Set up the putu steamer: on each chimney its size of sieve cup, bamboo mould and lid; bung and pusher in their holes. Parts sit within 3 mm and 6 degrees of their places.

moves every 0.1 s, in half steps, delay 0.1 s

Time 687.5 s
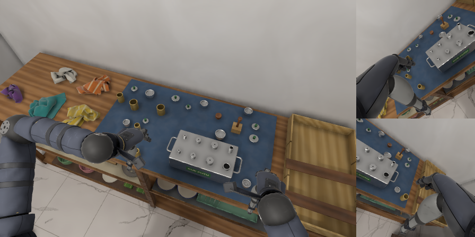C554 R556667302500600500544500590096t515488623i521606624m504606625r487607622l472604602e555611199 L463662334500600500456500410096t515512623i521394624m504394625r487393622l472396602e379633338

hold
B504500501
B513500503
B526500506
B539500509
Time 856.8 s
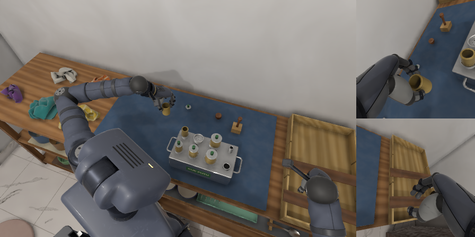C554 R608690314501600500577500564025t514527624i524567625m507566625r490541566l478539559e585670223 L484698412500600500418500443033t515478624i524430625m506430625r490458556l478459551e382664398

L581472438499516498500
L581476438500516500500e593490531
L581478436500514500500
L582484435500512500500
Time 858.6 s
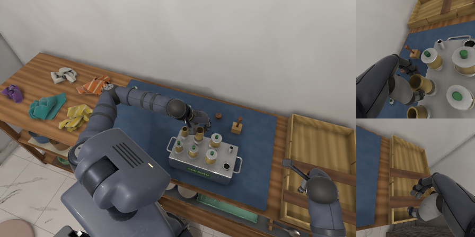C554 R608690314500600500577500564025t514527624i524567625m507566625r490541566l478539559e585670222 L521705383500600499408500462033t515478624i524430625m506430625r490458556l478459551e426671408

L499504496
L499510496
L499512496e498498501
L499510498
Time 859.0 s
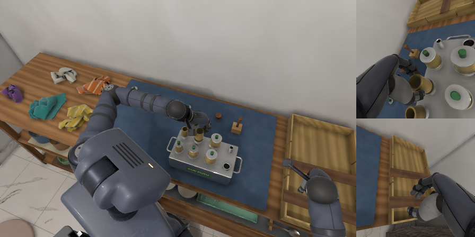C554 R608690314500600500577500564025t514527624i524567625m507566625r490541566l478539559e585670222 L521707382500600499408500462033t515478624i524430625m506430625r490458556l478459551e426672408

L500510500
L500512500
L500512500
L500510500t500486497m500506499r500499500
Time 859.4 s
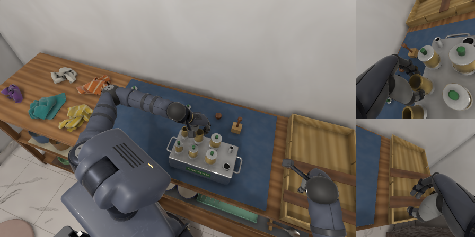C554 R608690314500600500577500564025t514527624i524567625m507566625r490541566l478539559e585670223 L521709382500600499408500462033t515478624i524430625m506430625r490458556l478459551e425672408

L500510500
hold
hold
hold
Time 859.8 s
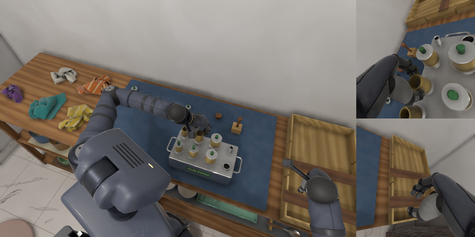C554 R608690314500600500577500564025t514527624i524567625m507566625r490541566l478539559e585670223 L521711382500600499408500462033t515478624i524430625m506430626r490457556l478459551e425673408

Lt500491498i500505499m500505498
Lt500498500i500501500m500501500
L500498500t500501500i500499500m500499500
L500494500t500502500i500497500m500497500
L500484500t500503500i500496500m500496500
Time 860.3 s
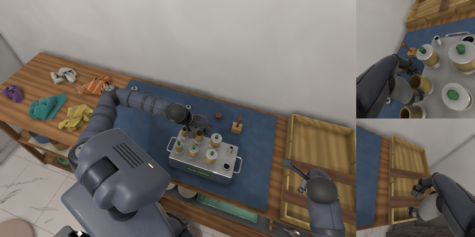C554 R608690314500600500577500564025t514527624i524567625m507566625r490541566l478539559e585670223 L521710382500600499408500462036t514480624i524429626m506428626r490457556l478459551e425673408

L499470503t501497500i499502500m500502500r500503510l501502509
L498454511t501490499i499506499m500506499r500503508l501502507
L496450529t501485498i499509499m500509498r500501504l501501503
L491470561500498500500t500499500i500501500m500501500r500500503l500500502
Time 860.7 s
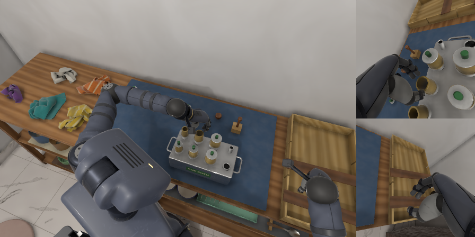C554 R608690314500600500577500564025t514527624i524567625m507566625r490541566l478539559e585670223 L520703384500600499408500462029t515475624i523431625m506431625r490460564l479461558e425670408

L488498588t500498500i500502500m500502500r500500501l500500501
L488520599500498500500t500505501i501498501m500498501r500500502
L488532599502496499500r500500501l500500501
L486538595502496499500
